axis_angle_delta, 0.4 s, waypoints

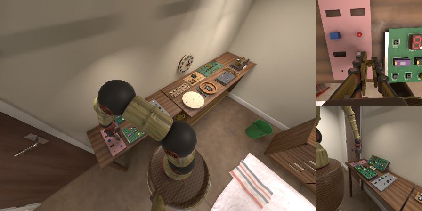R 483 200 85, 0 1 -100, -2 -100 -1, 9. Base. Camera 34 148 958, 45 -38 -81, -64 -77 0

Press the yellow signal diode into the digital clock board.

position: 3.5 -6.6 -0.9; rotation: -0.87 -0.50 0.05 0.6; gripper: 0.0
base: 0.0 0.0 0.0
